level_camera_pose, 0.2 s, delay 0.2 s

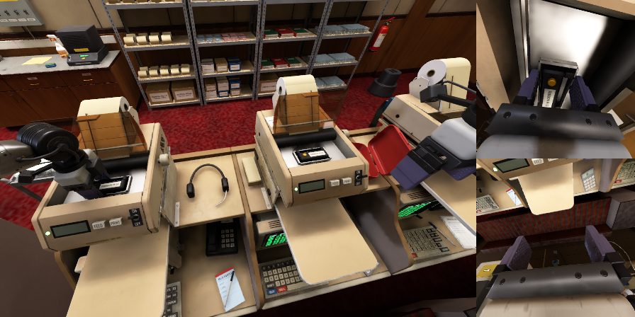R 337 246 182, 0 100 0, 98 0 19, 94. L -411 434 276, -1 100 0, -19 0 98, 55. Base. Camera 650, 0 75 66, 100 0 0
R584562296500600500598500519094 L397609319499600500481500598055 B500500500

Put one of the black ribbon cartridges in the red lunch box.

L397609319499600500481500598039
